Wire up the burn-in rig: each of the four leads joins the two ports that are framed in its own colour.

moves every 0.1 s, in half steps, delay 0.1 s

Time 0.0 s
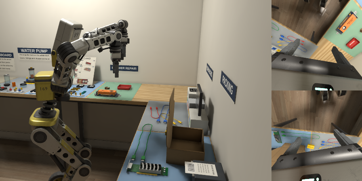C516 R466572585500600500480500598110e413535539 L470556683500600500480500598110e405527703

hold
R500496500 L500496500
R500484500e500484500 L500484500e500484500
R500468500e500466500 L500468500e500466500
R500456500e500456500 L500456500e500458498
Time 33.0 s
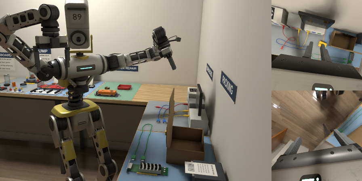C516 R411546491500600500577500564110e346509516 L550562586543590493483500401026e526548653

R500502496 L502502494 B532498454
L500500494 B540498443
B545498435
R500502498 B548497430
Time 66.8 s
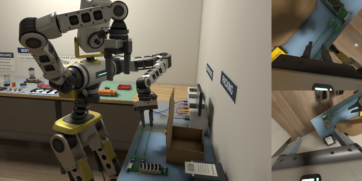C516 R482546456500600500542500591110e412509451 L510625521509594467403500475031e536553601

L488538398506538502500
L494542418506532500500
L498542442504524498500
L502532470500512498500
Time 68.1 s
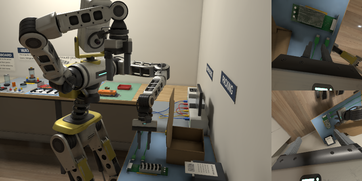C516 R482546456500600500542500591110e412509451 L506639495497596470401500511031e531565576

L500538488478506504500e506530522
L498542492484504502500
L498536494490502500500
L500524498
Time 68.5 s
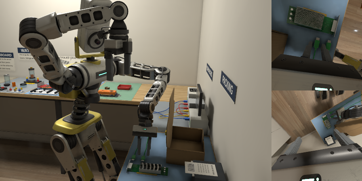C516 R482546456500600500542500591110e412509451 L506646493494591458401500514031e532571579

L502510500
hold
hold
L500502500500500500469
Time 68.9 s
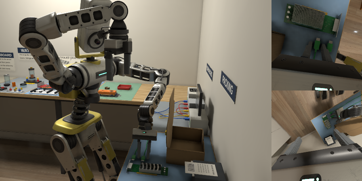C516 R482546456500600500542500591110e412509451 L506649492494590457401500514031e531573579

hold
hold
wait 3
L502488502
L502470504500498500500
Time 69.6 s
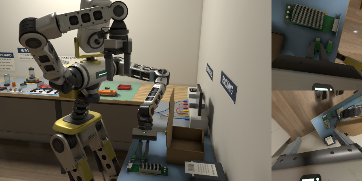C516 R482546456500600500542500591110e412509451 L505649492494590456401500515016e531573579

L500440512500492500500
L500416526502486500500
L500400538502478500500
L500394548500472500500e510430542
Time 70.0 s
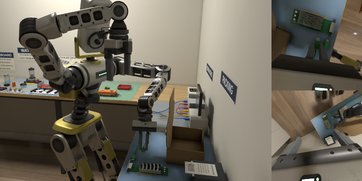C516 R482546456500600500542500591110e412509451 L506637495497590456400501509016e534566583

L500390552500470500500e506422548
L502390556500470502500
L506394562502468502500
L512398568502466500500
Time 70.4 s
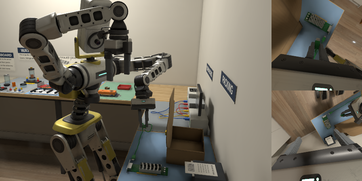C516 R482546456500600500542500591110e412510451 L506613507506590456401500486016e535550594

L522410578502464500500
L532422590500462500500e484454590
L544440598500462500500e480470604
L554460604502464500500e476492610
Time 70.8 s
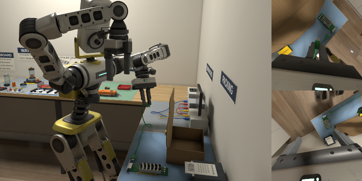C516 R482546456500600500542500591110e412509451 L511592524518590459408500460016e533539611

L564478608502466502500e470512614
L568490608502466502500e464524614
L570502606502466500500e460534606
L572512604502466500500e456544596
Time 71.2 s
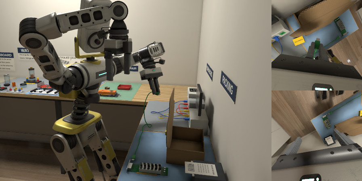C516 R482546456500600500542500591110e412509451 L524586547527590465422500438016e526540636

L576530598502464500500e456544578
L576548588500462500500e458542564
L574570570500462500500
L570588552502462500500
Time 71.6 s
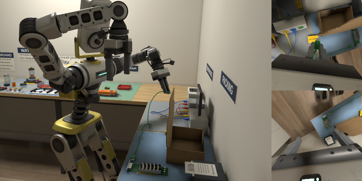C516 R482546456500600500542500591110e412509451 L540592568535590474442500419016e517550654

L562602530502464498500
L554610516500466498500
L548612506500468498500
L542608504500472500500e532524462
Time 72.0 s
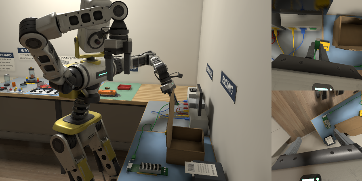C516 R482546456500600500542500591110e412509451 L554614576541590485466500406016e517557654

L532596502498478500500e528522466
L524576500498484500500
L512552498
L504530498500498500500
